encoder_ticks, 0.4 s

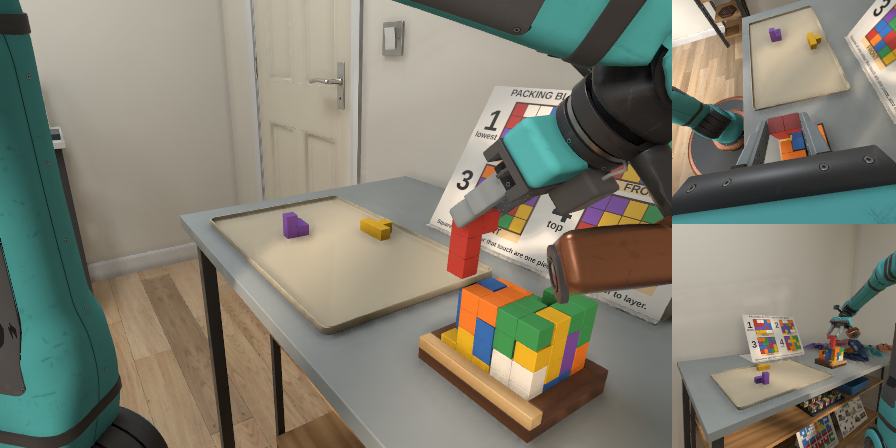R joints 58 -6 113 34 105 47, 380 -285 181, 19 70 -69, 97 -26 0, 43. Camera -19 -463 321, 68 64 -35, 68 -73 0
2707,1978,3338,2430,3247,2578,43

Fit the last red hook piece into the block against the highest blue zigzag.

2707,1978,3348,2429,3239,2573,33
